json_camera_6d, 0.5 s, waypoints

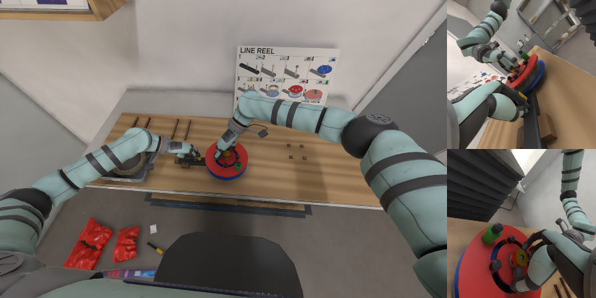R 8 24 603, 0 56 83, -83 46 -31, 18, tips 9 18 91, 16 59 91, 6 38 53. L -120 37 640, 30 49 82, -94 31 16, 0, tips 12 -43 102, 19 -46 105, 4 -40 103. Base. Camera 587, -1 -56 -83
{"right": {"position": [0.008, 0.024, 0.603], "rotation": [0.553, 0.688, -0.470, -0.833, 0.459, -0.309], "gripper": 0.018, "thumb": [0.009, 0.018, 0.091], "index": [0.016, 0.059, 0.091], "middle": [0.006, 0.038, 0.053]}, "left": {"position": [-0.120, 0.037, 0.640], "rotation": [0.180, 0.813, -0.554, -0.936, 0.315, 0.158], "gripper": 0.000, "thumb": [0.012, -0.043, 0.102], "index": [0.019, -0.046, 0.105], "middle": [0.004, -0.040, 0.103]}, "base": [0.000, 0.000, 0.000]}

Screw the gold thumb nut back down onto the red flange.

{"right": {"position": [0.007, 0.005, 0.580], "rotation": [0.561, 0.682, -0.470, -0.828, 0.466, -0.312], "gripper": 0.029, "thumb": [0.012, 0.010, 0.090], "index": [0.013, 0.067, 0.091], "middle": [0.006, 0.036, 0.062]}, "left": {"position": [-0.127, 0.037, 0.641], "rotation": [0.179, 0.812, -0.556, -0.943, 0.303, 0.139], "gripper": 0.000, "thumb": [0.014, -0.047, 0.100], "index": [0.017, -0.038, 0.103], "middle": [0.003, -0.038, 0.103]}, "base": [0.000, 0.000, 0.000]}
